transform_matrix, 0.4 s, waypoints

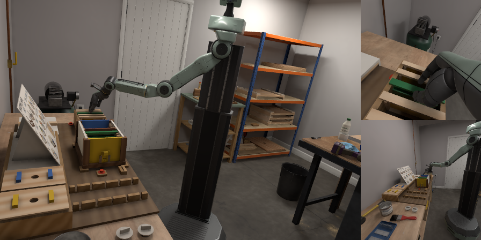R 215 -767 144, 25 -24 -94, -74 -68 -2, 10, tips 19 35 149, 21 77 150, 8 52 90, -13 49 80. Base. Camera 1653 257 679, -92 -25 -29, -31 94 15
matrix: 0.628 -0.737 0.249 0.215 -0.698 -0.675 -0.238 -0.767 0.343 -0.024 -0.939 0.144; gripper: 0.010; thumb: 0.019 0.035 0.149; index: 0.021 0.077 0.150; middle: 0.008 0.052 0.090; ring: -0.013 0.049 0.080
base: 0.000 0.000 0.000

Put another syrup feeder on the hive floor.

matrix: 0.632 -0.733 0.251 0.215 -0.694 -0.680 -0.238 -0.766 0.345 -0.023 -0.938 0.125; middle: 0.008 0.052 0.089; ring: -0.013 0.049 0.079
